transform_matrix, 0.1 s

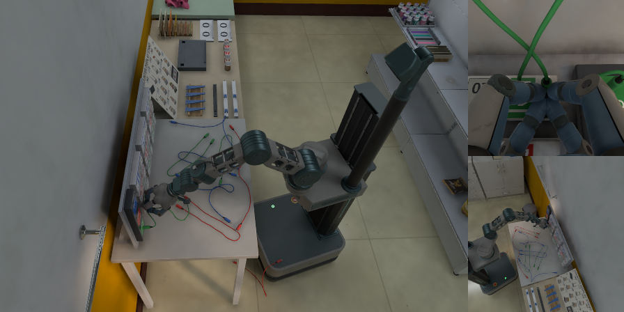R 796 -16 896, 66 -19 -72, 69 53 49, 3, tips 0 -14 155, 15 0 156, 0 8 153, -8 0 152. Base. Camera 749 765 2189, -23 -57 -79, -94 33 4
matrix: -0.287 0.692 0.662 0.796 0.826 0.529 -0.195 -0.016 -0.485 0.491 -0.723 0.896; gripper: 0.003; thumb: 0.000 -0.014 0.155; index: 0.015 0.000 0.156; middle: 0.000 0.008 0.153; ring: -0.008 0.000 0.152
base: 0.000 0.000 0.000

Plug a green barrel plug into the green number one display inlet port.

matrix: -0.287 0.692 0.662 0.794 0.826 0.529 -0.195 -0.016 -0.485 0.491 -0.723 0.896; gripper: 0.000; thumb: 0.000 0.010 0.138; index: -0.023 0.000 0.125; middle: 0.000 -0.023 0.127; ring: 0.022 0.000 0.127
